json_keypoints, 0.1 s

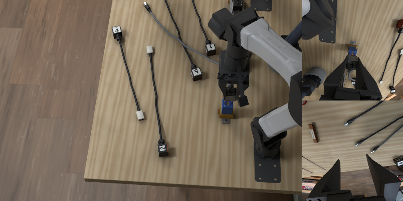R 400 -292 119, -1 0 -100, -1 100 0, 75. L 170 206 117, 3 2 -100, 100 -2 3, 27. Camera 272 926 1281, 8 -51 -86, -100 -8 -5
{"right": {"points": [401.9, -291.8, 238.6, 400.8, -339.8, 118.8, 399.5, -244.8, 118.4]}, "left": {"points": [166.6, 203.7, 237.3, 193.8, 205.6, 118.1, 146.4, 206.8, 116.7]}}

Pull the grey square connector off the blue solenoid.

{"left": {"points": [168.7, 204.6, 237.1, 190.5, 207.0, 117.6, 153.0, 207.7, 116.7]}}
